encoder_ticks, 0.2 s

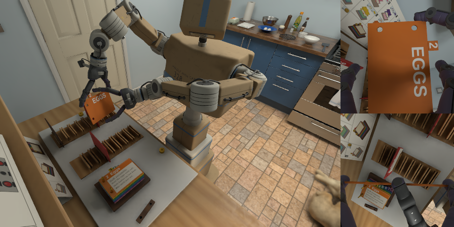R joints 135 1 -125 66 -74 38 -53, 508 -162 315, 27 -5 -96, -89 -39 -23, 126, tips 0 -85 139, 0 82 141. L joints 103 -4 -105 97 -27 -58 -69, 503 -139 280, 81 -54 -22, -4 -43 90, 126, tips 0 72 146, 0 -72 147. Torso joints 550. Base. Camera 743 479 786, -55 -50 -67, -70 72 4
3586,2060,630,2795,1205,2486,1449,126,0,-85,139,0,82,141,3218,2000,848,3150,1739,1386,1268,126,0,72,146,0,-72,147,550,0,0,2048

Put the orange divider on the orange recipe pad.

3586,2060,629,2794,1205,2485,1449,126,0,-79,142,0,73,144,3219,2002,848,3150,1739,1387,1268,126,0,72,146,0,-71,147,550,0,0,2048
